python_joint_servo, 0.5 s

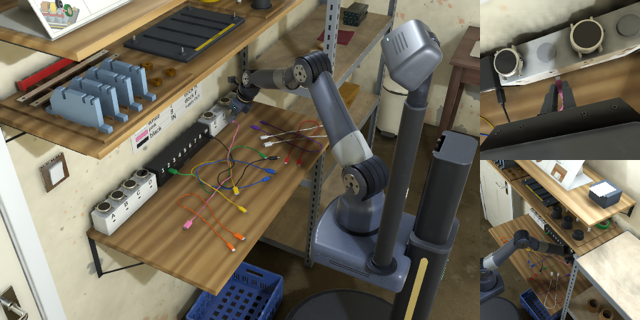R joints 26 51 62 17 43 -35, 667 -244 972, 45 0 -89, -1 -100 -1, 12. Torso joints 528. Base. Camera -216 1256 2085, 39 -69 -60, -88 -48 -1
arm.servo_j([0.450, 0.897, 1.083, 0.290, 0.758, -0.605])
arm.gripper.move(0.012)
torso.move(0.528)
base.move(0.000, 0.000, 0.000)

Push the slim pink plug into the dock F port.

arm.servo_j([0.447, 0.898, 1.086, 0.290, 0.755, -0.604])
arm.gripper.move(0.000)
